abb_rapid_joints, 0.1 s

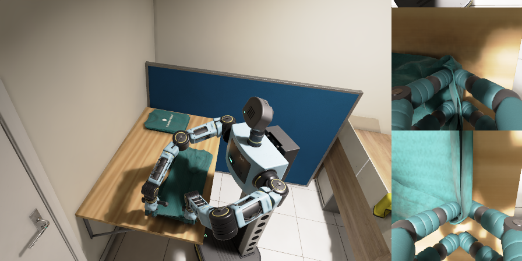R joints 81 5 -113 52 96 -71 -12, 542 -65 64, -5 -8 -100, 49 87 -9, 1, tips 18 -4 129, 19 13 132, -19 8 130, -19 -4 127. L joints 95 19 -128 108 -95 50 149, 356 41 64, -4 -7 -100, 49 87 -8, 0, tips 19 4 132, 19 -11 132, -19 -7 132, -19 9 131. Torso joints 752. Base. Camera 648 689 1259, -30 -72 -62, -94 32 8
T_ROB_R: MoveAbsJ [80.9,5.1,-112.7,52.3,96.0,-70.9,-12.4], vmax, fine, tool0;
T_ROB_R: g_MoveTo 0.6;
T_ROB_R: Set_thumb [18.2,-3.8,129.1];
T_ROB_R: Set_index [18.6,13.0,132.0];
T_ROB_R: Set_middle [-18.6,8.0,129.9];
T_ROB_R: Set_ring [-18.6,-4.0,127.3];
T_ROB_L: MoveAbsJ [94.5,18.6,-127.5,108.3,-95.0,50.3,149.4], vmax, fine, tool0;
T_ROB_L: g_MoveTo 0.0;
T_ROB_L: Set_thumb [19.0,3.8,131.6];
T_ROB_L: Set_index [18.6,-11.5,131.9];
T_ROB_L: Set_middle [-18.6,-7.4,131.7];
T_ROB_L: Set_ring [-18.6,9.3,131.4];
Set_torso [752.4];
Set_base [0.0,0.0,0.0];

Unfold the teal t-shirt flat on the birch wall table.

T_ROB_R: MoveAbsJ [77.1,-1.1,-112.7,41.5,95.9,-71.5,-16.0], vmax, fine, tool0;
T_ROB_R: g_MoveTo 0.0;
T_ROB_R: Set_thumb [18.3,2.2,126.1];
T_ROB_R: Set_index [18.6,4.3,129.0];
T_ROB_R: Set_middle [-18.6,3.4,127.4];
T_ROB_R: Set_ring [-18.6,2.0,124.5];
T_ROB_L: MoveAbsJ [90.8,21.4,-127.4,106.2,-96.9,49.1,146.0], vmax, fine, tool0;
T_ROB_L: Set_thumb [18.9,-27.6,108.9];
T_ROB_L: Set_index [18.6,32.9,96.1];
T_ROB_L: Set_middle [-18.6,34.9,95.2];
T_ROB_L: Set_ring [-18.6,-32.4,96.1];
Set_torso [751.0];
Set_base [0.1,0.0,0.0];
